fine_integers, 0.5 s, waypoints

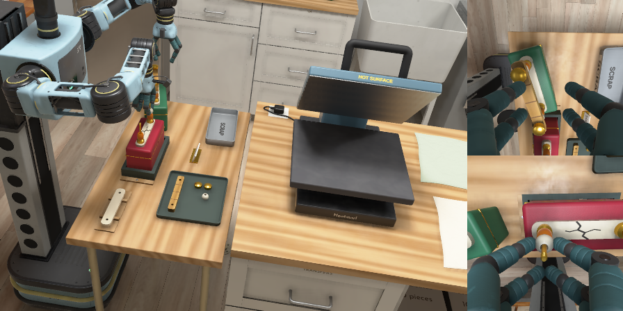R 341 25 175, 0 0 -100, -1 -100 0, 17, tips 19 -17 130, 19 16 130, -19 7 127, -19 -8 127. L 353 270 254, 0 0 -100, 100 0 0, 44, tips 19 30 131, 19 -30 131, -19 -30 131, -19 30 131. Base. Camera 736 -1334 1090, -4 79 -61, 99 12 9
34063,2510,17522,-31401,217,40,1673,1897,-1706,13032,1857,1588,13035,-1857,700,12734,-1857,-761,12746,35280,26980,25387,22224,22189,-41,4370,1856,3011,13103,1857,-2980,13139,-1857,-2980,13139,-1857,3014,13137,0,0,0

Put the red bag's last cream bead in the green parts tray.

34384,2323,22972,-31400,219,35,183,1898,-1118,12825,1857,565,12648,-1857,522,12659,-1857,-577,12670,35332,26973,25382,22324,22127,2,4380,1856,3046,13148,1857,-2969,13145,-1857,-2969,13145,-1857,3098,13147,-19,-23,1
